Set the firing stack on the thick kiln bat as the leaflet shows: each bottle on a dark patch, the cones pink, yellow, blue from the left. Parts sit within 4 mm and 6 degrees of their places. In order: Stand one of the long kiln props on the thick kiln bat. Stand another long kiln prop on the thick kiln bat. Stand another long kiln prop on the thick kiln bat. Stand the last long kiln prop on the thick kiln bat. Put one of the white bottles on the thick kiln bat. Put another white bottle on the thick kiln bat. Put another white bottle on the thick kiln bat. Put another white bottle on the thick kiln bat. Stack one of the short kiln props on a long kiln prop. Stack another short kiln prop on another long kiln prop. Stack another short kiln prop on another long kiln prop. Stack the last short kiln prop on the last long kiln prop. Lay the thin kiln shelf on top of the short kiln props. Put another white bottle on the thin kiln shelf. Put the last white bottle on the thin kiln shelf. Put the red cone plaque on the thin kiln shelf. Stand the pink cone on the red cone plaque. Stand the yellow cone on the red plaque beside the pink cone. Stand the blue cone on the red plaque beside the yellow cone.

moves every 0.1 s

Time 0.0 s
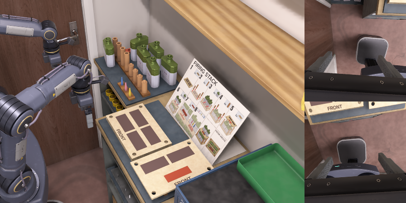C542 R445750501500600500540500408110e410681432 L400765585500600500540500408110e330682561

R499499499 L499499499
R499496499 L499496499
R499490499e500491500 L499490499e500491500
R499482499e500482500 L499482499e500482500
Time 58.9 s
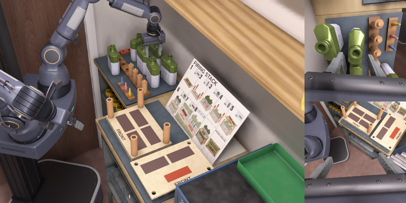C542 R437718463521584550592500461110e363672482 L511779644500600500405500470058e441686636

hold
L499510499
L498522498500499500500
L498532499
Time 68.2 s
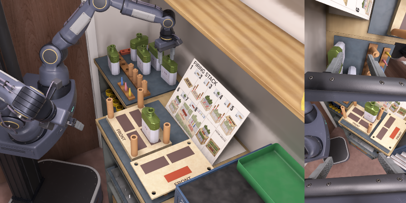C542 R437718463521584550592500461110e363672482 L527772625500600500414500448058e452692627

L511504554
L511506550500499500500
L508513539
L504516523
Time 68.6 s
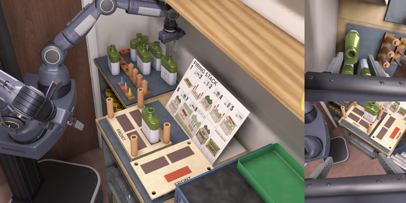C542 R437718463521584550592500461110e363672482 L532775645500600499415500447058e456700634

L501511509501499499500
hold
hold
hold
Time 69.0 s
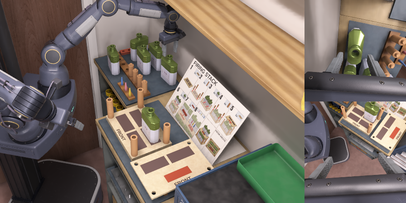C542 R437718463521584550592500462110e363672482 L533779648500600500416500446058e457702635

hold
hold
hold
L499499499
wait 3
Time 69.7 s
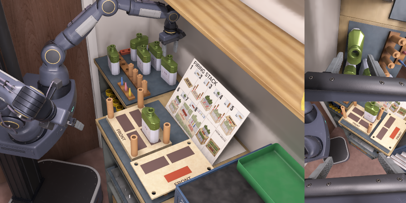C542 R437718463521584550592500461110e363672482 L533779648500600500416500446058e457702635

L499511499
L500523499499501500500
L500531500
L499533500
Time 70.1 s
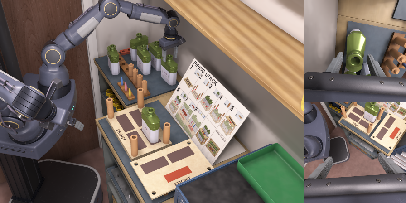C542 R437718463521584550592500461110e363672482 L533790648500600499415500447058e459705635

L499531500
L499525500
L499516500
L499509500
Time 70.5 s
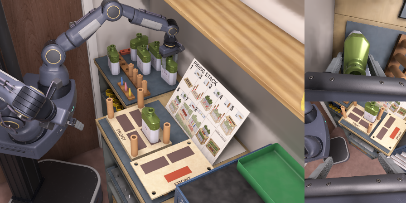C542 R437718463521584550592500461110e363672482 L533799648500600499415500447058e462709636

L499503500
hold
L499499500500500500494
hold
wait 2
